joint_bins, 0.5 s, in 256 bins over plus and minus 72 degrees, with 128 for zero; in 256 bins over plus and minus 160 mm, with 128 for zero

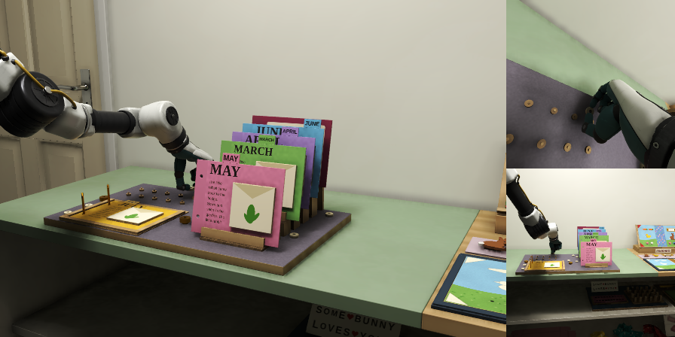R joints 15 32 62 18 -45 22, 480 -545 33, 0 0 -100, 87 -50 0, 5, tips 18 31 107, 18 59 108, 6 43 69, -10 41 61, -21 40 55. Torso joints 432. Base. Camera -805 -974 400, 95 20 -23, 21 -98 -1

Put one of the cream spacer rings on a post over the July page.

91 128 184 112 108 159 7 128 128 128 128 128 128 128 128 128 128 128 128 128 128 128 128 128 128 128
